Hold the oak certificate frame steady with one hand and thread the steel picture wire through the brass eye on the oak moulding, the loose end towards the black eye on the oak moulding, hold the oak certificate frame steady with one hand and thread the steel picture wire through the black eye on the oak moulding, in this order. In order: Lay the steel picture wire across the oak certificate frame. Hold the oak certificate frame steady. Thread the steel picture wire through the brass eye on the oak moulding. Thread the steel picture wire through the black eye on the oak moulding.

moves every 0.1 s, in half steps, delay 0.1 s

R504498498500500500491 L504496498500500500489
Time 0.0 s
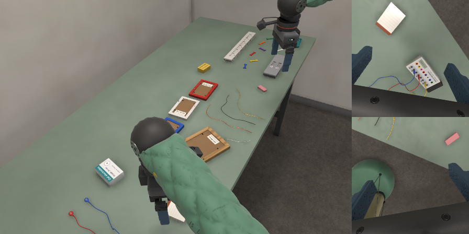C542 R589637468500600500496500600110e710570507 L484650338500600500504500400110e564610241

R490512483499502498500 L510508517505498493500
R471538458500508496482 L522528550516494481479
R457558443499512494500 L527542569521490474500
R454560440498512492500e389560531 L526544572522490472500
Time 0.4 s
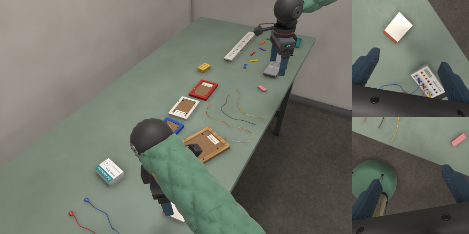C542 R586643463502600500499500600091e704571508 L487653345508599506507506400089e563614244

R461552446499510494491e392600538 L527536565521490474489
R472540456500508496500e413604535 L525526552517492481500
R478530464498506496500e428562517 L523518542515494484500
R479526466498506496500e436500495 L521516539513494485500
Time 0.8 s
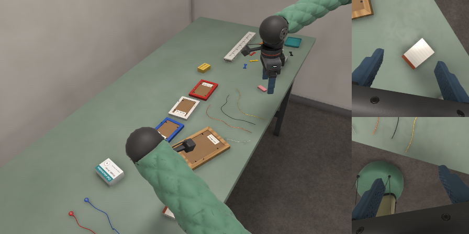C542 R577654453507600499506501600082e685587515 L491661358524595520516517403078e562625251

R477532460500506496491e432438473 L520522541514494482490
R471538458500508496500e425400454 L517526545516494481500
R468540456500508496490e413388439 L520528550517492481489
R466544452498508496500e402396429 L520530557518492478500
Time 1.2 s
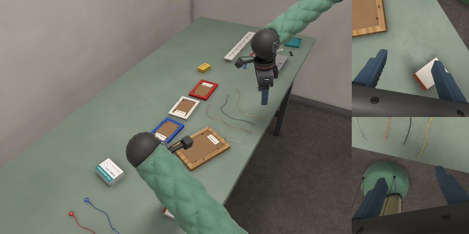C542 R571661445511599498511500599063e673577510 L495666368535589531523524406058e561632257

R462550447497510495500e388428434 L525532566521490474500
R456556441497512495491 L528534573523490474490
R454560440499512494500 L528538573522490472500e509564565
R453560438499512494490 L528536577524490471489e512564567
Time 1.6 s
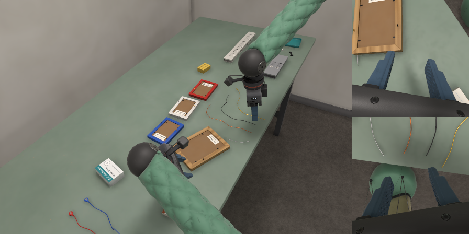C542 R563673434516599497519500598054e653561498 L499674381547575546534532412047e562644265

R454560436499512494500 L527536576524488471500e515566568
R462550443497510495500 L526530563522490476500e515560559
R480524467 L516514532512494488500
hold
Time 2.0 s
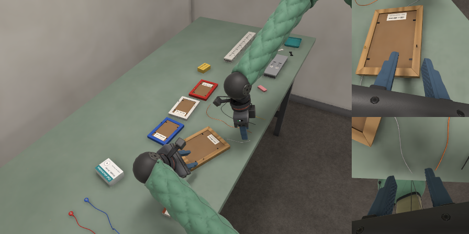C542 R554685423521598495526499597044e631560487 L504682396556558559546537420036e564656274

hold
hold
hold
hold
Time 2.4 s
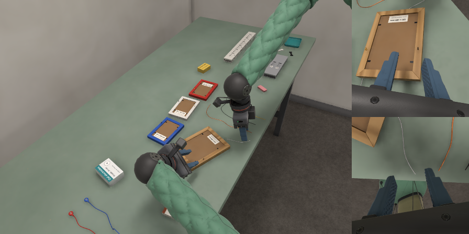C542 R554685423520598494526500597044e630561487 L504681396556558560547537420036e565657274

R499496498 L501498497
R502494499 L503496496
hold
hold
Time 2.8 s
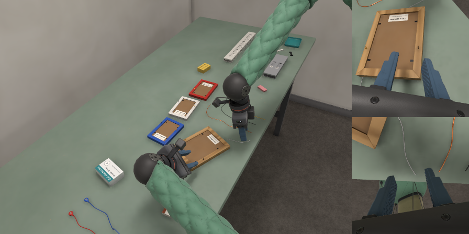C542 R553684423520598494526500597044e630561486 L504682396556557560547537420036e565657274

hold
R493514499503504512485 L508510498502498499495
R485530501509506523470 L514524498502496499491
R483538501509506529500 L516534497500494500500
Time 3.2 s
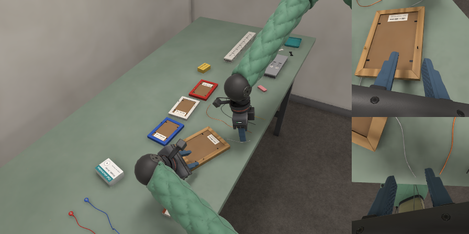C542 R552687423515599496528500596044e630560486 L505683396556557561548538421034e565658274

R485534501508504527500 L514530498
R492530502504504518500 L513528498500498500500
R498522501 L508524498
R502512499 L503512496
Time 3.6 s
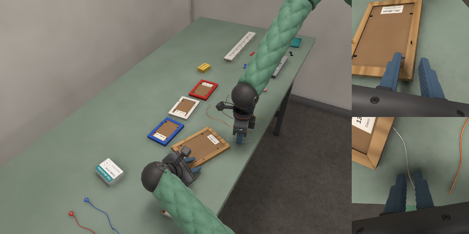C542 R549694423500600500531500595014e628558483 L507690396554557562550538422027e566664271

L502502499
hold
R501504497500500500486 L502500499500500500473
hold
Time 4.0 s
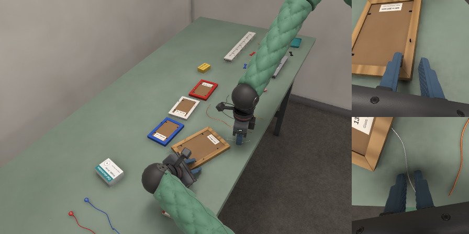C542 R549695423500600500531500595014e627559483 L507691396554557562550537422027e566665271

hold
R500498500500500500508 L502498499
hold
R498498501
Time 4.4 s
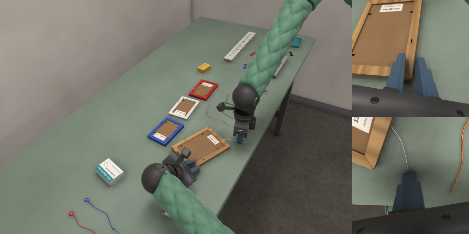C542 R550695423500600500531500595000e627558483 L507691396554557562550537422016e566665271

hold
hold
R500496500500500500494
hold
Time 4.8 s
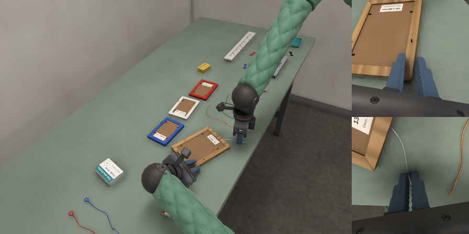C542 R550695423500600500530500595006e627559483 L507691396554557562550537422016e566665271

hold
hold
R503498496
hold
hold
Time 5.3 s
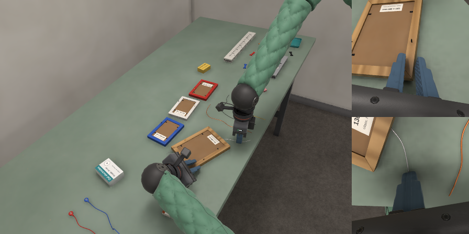C542 R549695423500600500531500595000e627559483 L507691396555557562550537422016e566665271

R502492499 L504496498
R506484499 L504492498
R528474502
R554466507
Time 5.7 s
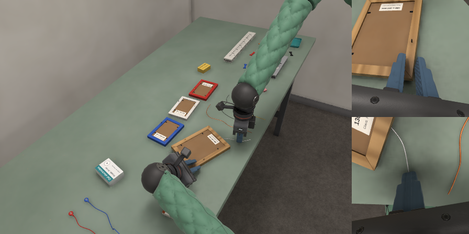C542 R550693423500600500531500595000e628558484 L507691396554557562550537422016e566665271

R575450513497500495500 L504494498
R585438519497500488500
R589430524497500484500e581502539
R592426525497500484500e588502536
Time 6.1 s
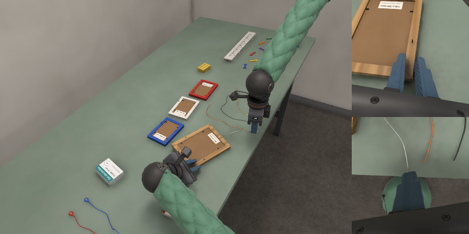C542 R565683427505600498531500595000e643557491 L507690396554557562550537422015e566665270

R591426523497500484500e588504531
R589428524496500482500e586506527 L501496497
R587428525496500482500e583502520
R581426526496500482500e578498514
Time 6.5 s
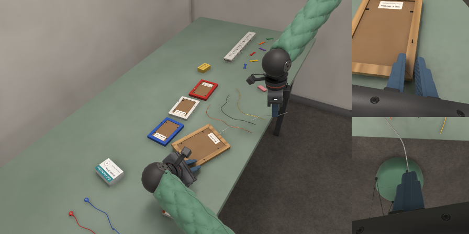C542 R583669432516599495531500595000e666557498 L507690396554557562550537422015e566665271

R556424529498504487500e564492505
R523424533499508494500e545486496
R480424541503514501500
R446424546505518506500
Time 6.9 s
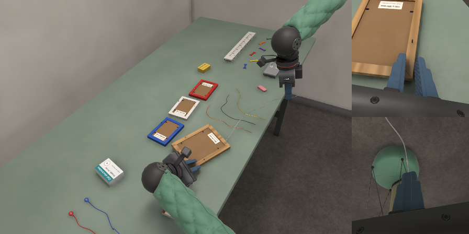C542 R592654439521597492534500594000e683555500 L507690396554557562550537422015e566665271

R429426545507522510500 L501504497
R423424548508522512500 L501510497
R425426547508522512500 L502512499
R422428546506520513500e465474477
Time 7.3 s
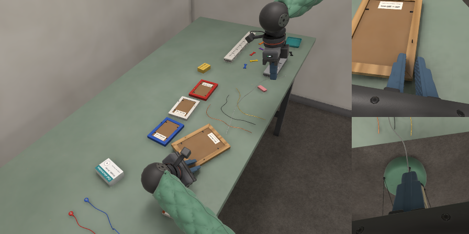C542 R577639449513599494548499588000e685549496 L507690396555556562550538422015e566665271

R418434546505520511500
R411440545508520512500
R409458541507518510500
R404468539509516509500e422482471
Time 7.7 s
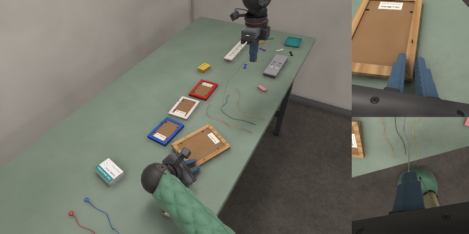C542 R560626458505600497560500580000e678544491 L507690396555556562550537422015e566665272

R397480540509514509500e409484468
R391488537509514509500e401488465
R393492536509514509500e399500469
R391494537509512509500e398528487
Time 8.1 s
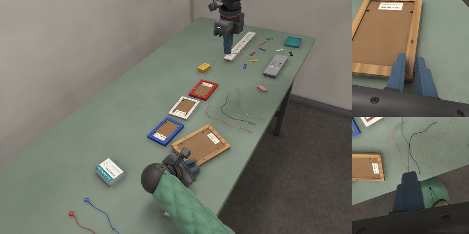C542 R537623467500600502569499573000e663540485 L507690396555556562550537422015e566665272

R393494536509512509500e399534488
R392496538509514509500e397528479
R393492536509514509500e396536481 L504510498
R391492537509514509500e391542477
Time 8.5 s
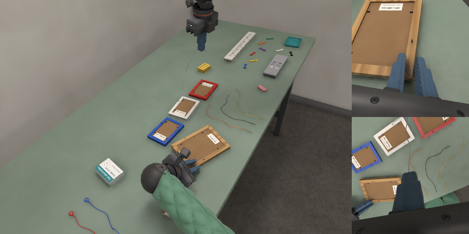C542 R515622475495600508575498566000e645543481 L507690396555556562550537422015e566665272

R391494537509512509500e392548474
R393492536509512509500e390552469
R393492536509514509500e388554460
R397494536509514509500e389562462
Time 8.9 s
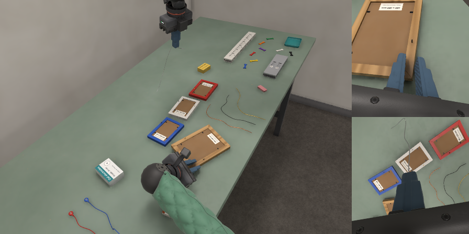C542 R492621483492599514581499558000e626551477 L507690396555556562550538422015e566665271

R431494522e416554473
R474498510e455536488
hold
hold
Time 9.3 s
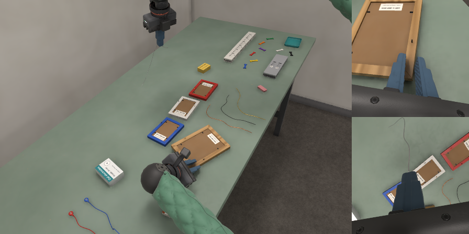C542 R480621487489598517584500554000e614558473 L507690396555556562550537422015e566665271

R503494496 L504510498
hold
R503496496
hold
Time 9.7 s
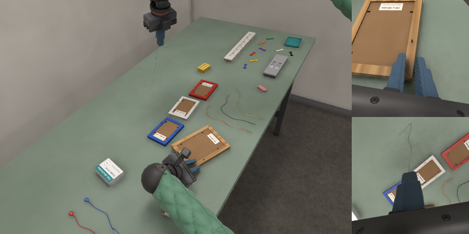C542 R480621487489598517584500554000e614558473 L507690396555556562550538422015e566665271

R504494498
hold
hold
R503496496
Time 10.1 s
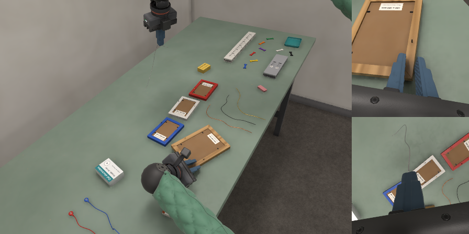C542 R480620487489598517584500554000e614558473 L507690396555556562550538422015e566665271

hold
hold
hold
hold
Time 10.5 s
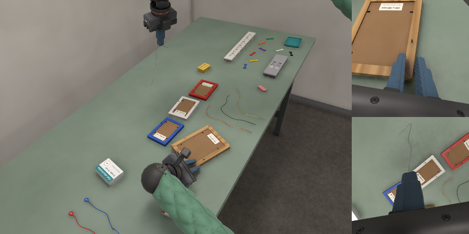C542 R480620487489598517584500554000e614558473 L507690396555556562550538422015e566665271

R504496498
hold
hold
hold
